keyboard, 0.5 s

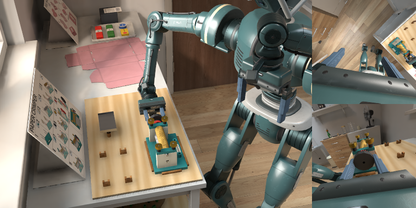R -38 982 1249, 19 8 -98, -98 0 -19, 53. L 238 587 789, 0 100 0, -66 0 75, 110. Base. Camera 1065, -2 58 81, 100 4 0

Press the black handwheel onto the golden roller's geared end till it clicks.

R> d2 s12 x11
